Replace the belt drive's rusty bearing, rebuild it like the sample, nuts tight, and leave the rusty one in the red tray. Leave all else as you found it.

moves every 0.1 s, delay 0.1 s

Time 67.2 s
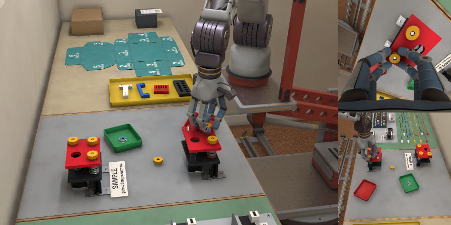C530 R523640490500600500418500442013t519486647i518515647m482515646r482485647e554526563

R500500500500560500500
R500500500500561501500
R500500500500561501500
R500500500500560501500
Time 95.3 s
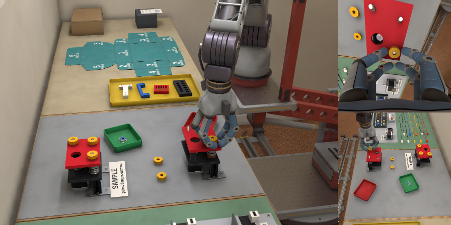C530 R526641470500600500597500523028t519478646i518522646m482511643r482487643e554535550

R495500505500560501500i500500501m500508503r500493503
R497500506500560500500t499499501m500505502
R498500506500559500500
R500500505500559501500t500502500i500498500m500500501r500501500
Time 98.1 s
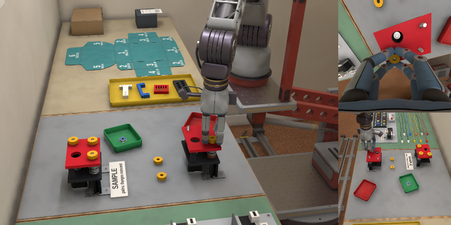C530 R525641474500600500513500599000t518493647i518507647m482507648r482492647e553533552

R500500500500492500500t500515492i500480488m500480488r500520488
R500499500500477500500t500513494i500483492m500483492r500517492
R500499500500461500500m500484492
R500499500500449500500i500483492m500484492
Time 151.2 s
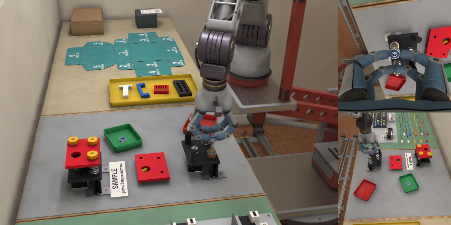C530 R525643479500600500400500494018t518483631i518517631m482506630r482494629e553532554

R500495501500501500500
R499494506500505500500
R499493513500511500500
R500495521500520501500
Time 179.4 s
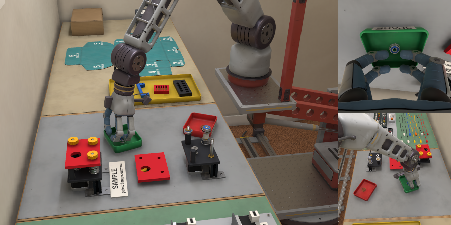C530 R457665511480598490544500410021t518481630i518518630m482518630r482482630e521540565

R500507500r500499500
hold
R500501500
R500501500t500502500i500498500m500499500r500502500
Rt500505500i500495500m500495500r500505500
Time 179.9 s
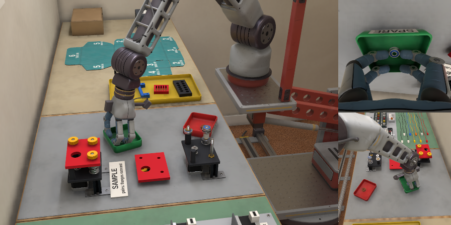C530 R457668511480598490544500410021t518482631i518518631m482518630r482481631e520542564

Ri500495500
Rt500499500i500499500m500495500r500505500
Ri500500499m500495500r500505500
Rm500495500r500505500
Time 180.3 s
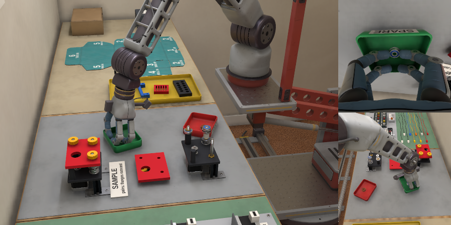C530 R457668511480598490544500410018t518483631i518517631m482513630r482486631e520542564

Rm500495500r500505500
Rm500495500r500505500
Rm500495500r500505500
Rt500502500i500499500m500499500r500501500
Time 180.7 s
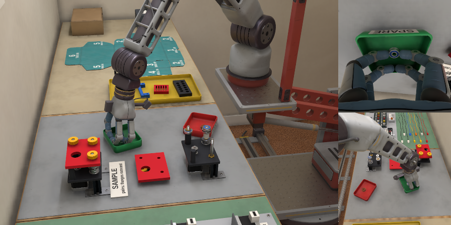C530 R457668511480598490544500410019t518482631i518517630m482508630r482492631e519542564

Rt500505499i500495499m500497498r500503498
Rt500506498i500493498m500496497r500505497
R500500500501500499500r500505497
R500501501503500495500i500493497m500495498
R501502501505500490500t500505498
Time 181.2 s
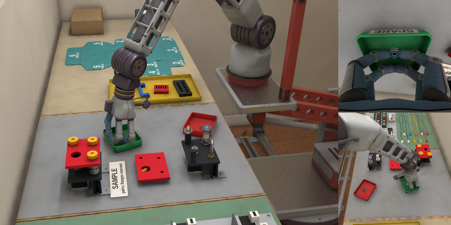C530 R457668511481598491544500410016t518484631i518516631m482506630r482494630e519542563

R501503500507500487500i500492496m500494497r500505497
R501503500506500487500t500506497i500491495r500506496
R500502500504500492500i500490495m500493496r500507496
hold
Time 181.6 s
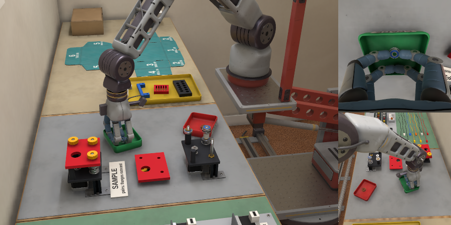C530 R458669512497600499544500410016t518484631i518516631m482506630r482494630e515547561

R500501500
hold
hold
R500498500
R500494500
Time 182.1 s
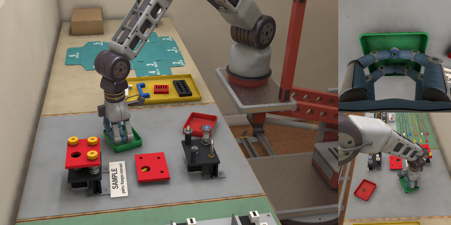C530 R458669512500600500545500410016t518484631i518516631m482506630r482494630e514548561

R500487500
R500480500500499500500
R502471498500493500500
R506464495500487500500
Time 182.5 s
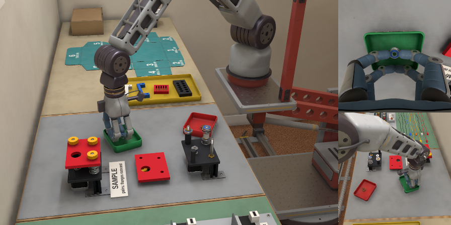C530 R458664512500600500545500411016t518484631i518516631m482506630r482494630e516546562

R512461491500481500500
R519464487500477499500
R527469482500473499500
R533474478500470500500
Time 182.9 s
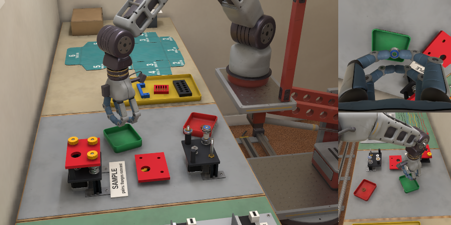C530 R463648508500600500566500425016t518484631i518516631m482506630r482494630e523539565

R540480474500465500500
R546485473500462499500
R549491472500460499500
R549495472500459499500
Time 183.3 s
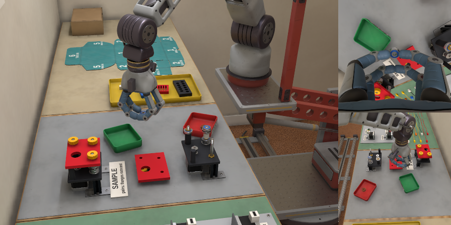C530 R480639498500600500594500466016t518484631i518516631m482506630r482494630e533534563

R549498473500459499500
R549499474500460499500
R549500475500461500500
R548501475499464500500
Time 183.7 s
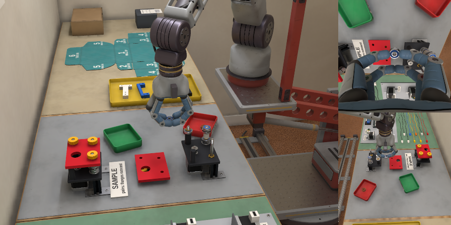C530 R501638486500600500597500526016t518484631i518516631m482506630r482494630e543532558

R546502476499469499500
R542502478500473499500
R535503482500480499500
R527503486500486500500
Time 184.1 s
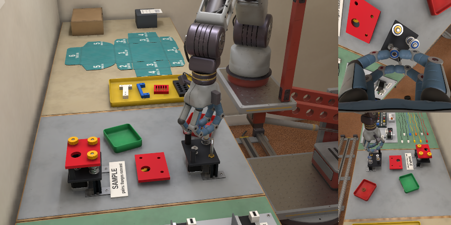C530 R520638476500600500574500567016t518484631i518516631m482506630r482494630e551533554

R516504491500492500500
R508504495
R503504498499499499500
hold
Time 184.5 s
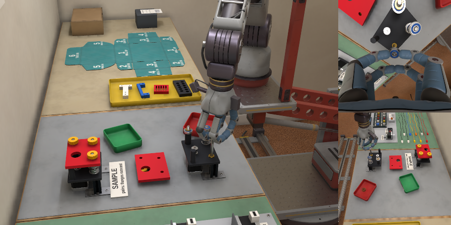C530 R528640472500600501564500577016t518484631i518516631m482506630r482494630e555534551

hold
hold
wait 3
R499501500
R499502500500499500500
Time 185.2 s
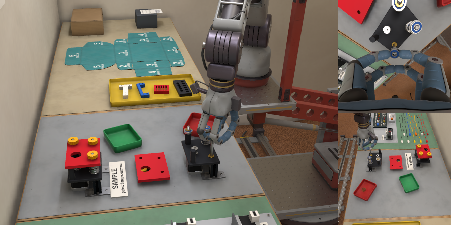C530 R529640471500600500564500577016t518484631i518516631m482506630r482494630e555534551

R500502500
R501502501
R500503501
R500503500
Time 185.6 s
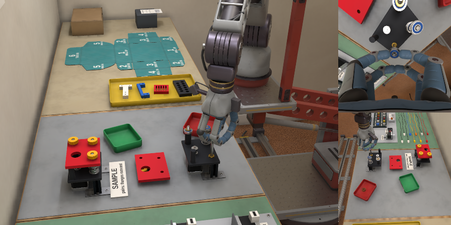C530 R529641471500600500563500578016t518484631i518516631m482506630r482494630e554534551

hold
R500502500
R500502500
hold
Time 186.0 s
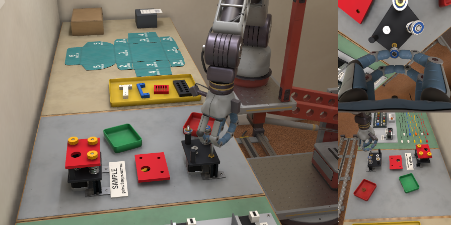C530 R529642471500600500563500578016t518484631i518516631m482506630r482494630e554534550

hold
hold
R500505500
R500510500
R500514500
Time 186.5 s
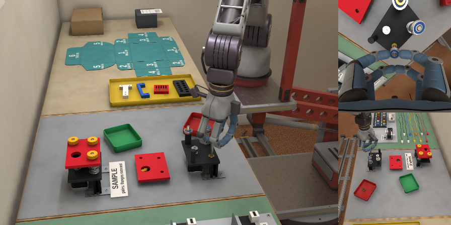C530 R529644471500600500563500578016t518484631i518516631m482506630r482494630e554535550

R500516500
R500518500
R500518500
R500515500t500507496
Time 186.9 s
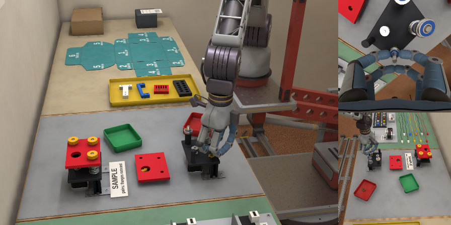C530 R529651471500600500563500578016t518484631i518516631m482506630r482494630e553537547

R500510500t500505497i500493497m500495497r500506497
R500505501t500502499i500497499m500498499r500502499
Rt500499500i500501500m500501500r500499500
R500501500
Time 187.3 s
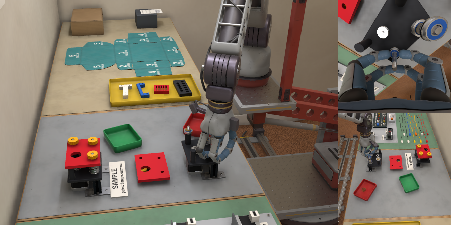C530 R529655471500600500563500578016t518484631i518516631m482506630r482494630e553539546

Rt500498500m500501500r500499500
Ri500502500m500501500r500499500
Rt500497500i500504500m500503500r500497500
Rt500495500i500507500m500510500r500490500
Rt500494499i500507500m500513500r500487500
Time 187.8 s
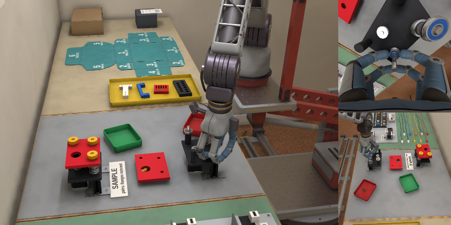C530 R529655471500600500563500578020t518482631i518518631m482508630r482492630e553539545

Rt500497499
Rt500500499i500501500
Rt500501500
Ri500498499
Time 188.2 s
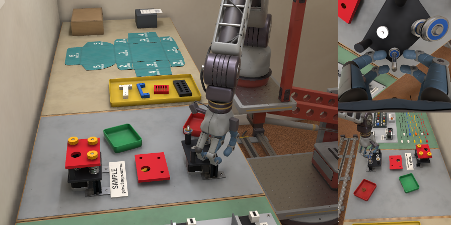C530 R529655471500600500563500578031t518478630i518524631m482520630r482479630e553539545

Ri500498499
Ri500498500m500501500
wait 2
R500496500
R500492500
R500484500
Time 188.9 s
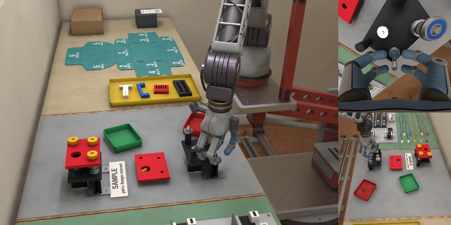C530 R529654471500600500563500578028t518478631i518522631m482522630r482479630e553539546

R500478500501500500500
R500474500
R498475500500503500500
R491479505500518501500
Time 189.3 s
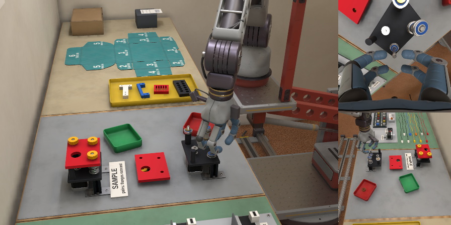C530 R529645471500600500563500577028t518478631i518522631m482522630r482479630e554536549

R483485510500536501500
R477492514500550500500
R474496516500557500500
R473500518501559500500
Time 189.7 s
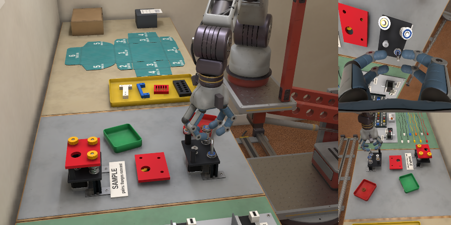C530 R521639476500600500595500531028t518478631i518522631m482522630r482479630e552533553

R473502519500559501500
R474506520500554501500
R478510520500545500500
R486514512500527500500
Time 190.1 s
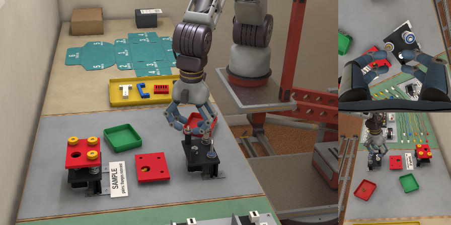C530 R510641484500600500588500452028t518478631i518522631m482522630r482479630e547531557

R495515505
R500512500
R501508500501500500500t500502500i500498500m500499500r500502500
Rt500505500i500495500m500495500r500505500
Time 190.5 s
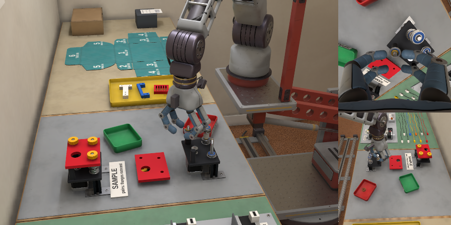C530 R507646486500600500579500439028t518478631i518522631m482522630r482479630e545532557

Ri500495500
R500500500t500504500i500495500m500495500r500505500
Rt500498500i500499500m500495500r500505500
Rm500495500r500505500
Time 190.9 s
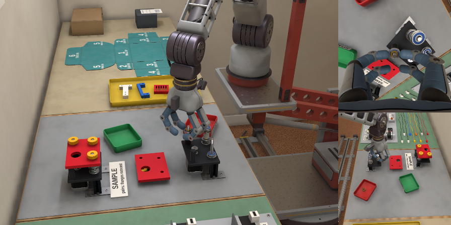C530 R508646486500600501579500439020t518482631i518518631m482517630r482484630e545533556

Ri500500499m500495500r500505500
Rm500495500r500505500
Rm500495500r500505500
Rm500495500r500505500
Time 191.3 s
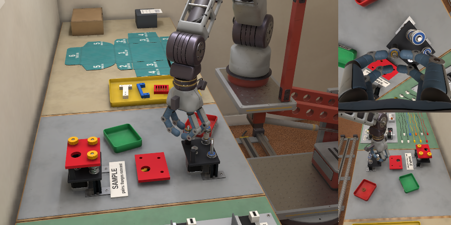C530 R508647486500600501579500439022t518480631i518518630m482511630r482490631e544533556

Rm500495500r500505500
Rm500495500r500504500
Rt500504499i500497499m500498498r500502498
Rt500506499i500495498m500496497r500504497
Rt500505499i500495498
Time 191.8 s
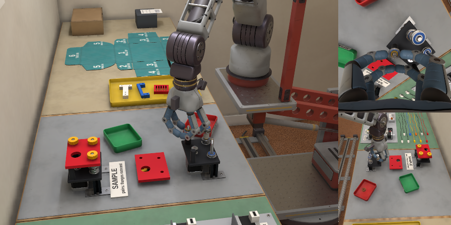C530 R508647486500600501579500439022t518481630i518518630m482507631r482494631e544533556

Rt500505498i500494498m500495497r500505497
Rt500504499
hold
Rm500496498
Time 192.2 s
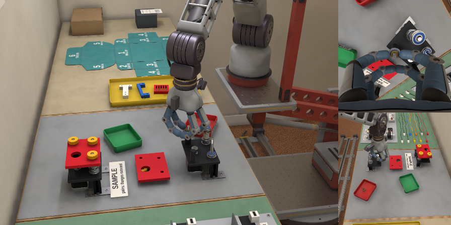C530 R508646486500600501579500439018t518483630i518518630m482506630r482494630e545533556

hold
hold
R500498500
R500495500
R500489500
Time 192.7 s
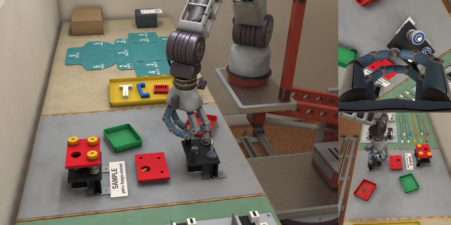C530 R508646486500600501579500439018t518483631i518517630m482506630r482494630e545533556

R500486500
R500487499
R500491499
R500494500
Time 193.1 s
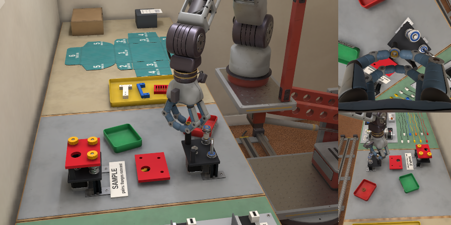C530 R508641486500600501579500439018t518483631i518517630m482506630r482494630e546531558

R501495499500499500500
R505495495500490500500
R511494490500480500500
R517495485500468500500
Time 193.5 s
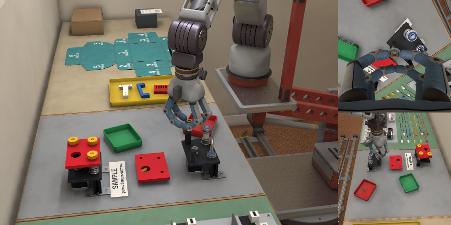C530 R509639485500600500585500447018t518483631i518517630m482506630r482494630e546531559

R520497483500458500500
R522499483500453499500
R521500485500453499500
R521501486499453499500
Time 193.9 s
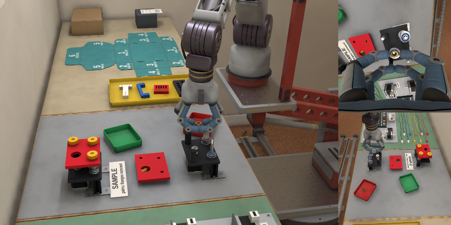C530 R518637478500600501600500505018t518483631i518517630m482506630r482494630e550532555

R521501488499454499500
R520503489500457500500
R519505489500463500500
R512506492500475499500
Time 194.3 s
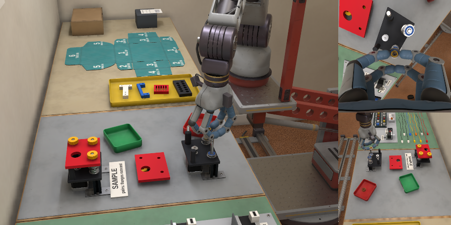C530 R526638473500600500576500565018t518483631i518517630m482506630r482494630e554533553

R506505496500487499500
R502503499
hold
hold
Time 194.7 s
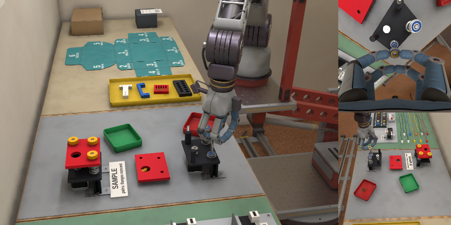C530 R529640471500600500564500577018t518483631i518517630m482506630r482494630e555534551

R499500500
Rt500505497i500494498
hold
hold
hold
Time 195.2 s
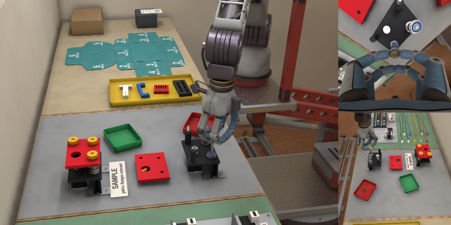C530 R529640471500600500564500577018t518483631i518518631m482506630r482494630e555534551

R501501500
hold
hold
hold
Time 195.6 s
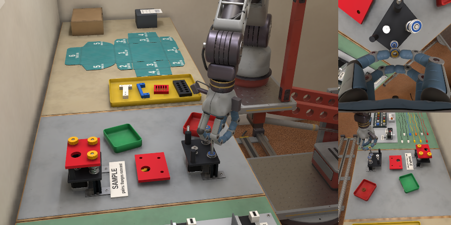C530 R529640471500600500564500577018t518484631i518518631m482506630r482494630e555534550

R500500500500499501500
R500501500500498501500
R500502500500498500500
R499503500
R500503500
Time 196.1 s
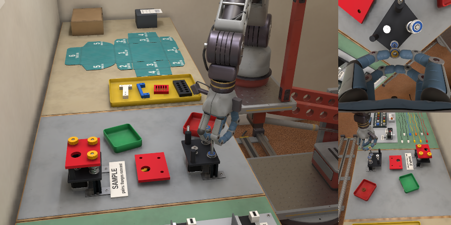C530 R529641471500600500562500578018t518484631i518518631m482506630r482494630e555534550

R500502500
R500502500
R500503500
hold
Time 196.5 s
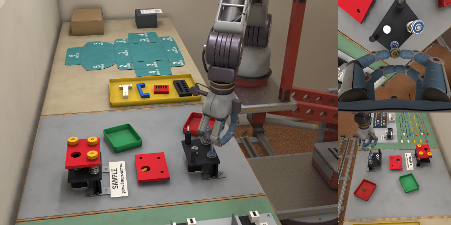C530 R529642471500600500562500578018t518484631i518518631m482506630r482494630e555535550

hold
hold
R500504500
R500508500
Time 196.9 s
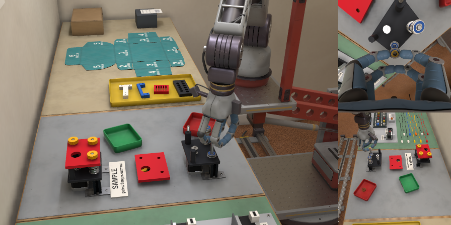C530 R529642471500600500562500578018t518484631i518518631m482506630r482494630e555535550

R500512500
R500514500
R500516501
R500516501
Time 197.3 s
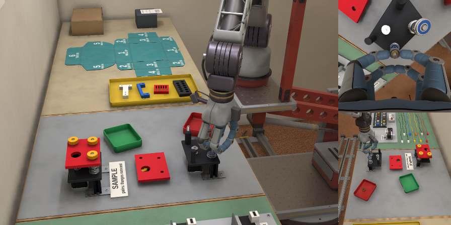C530 R529648471500600500562500578018t519484631i518518631m482506630r482494630e554536548

R500513500
R500510500t500503499i500495498m500497499r500504499
Rt500501499i500498499m500499499r500501499
Rt500499500i500501500m500501500r500499500
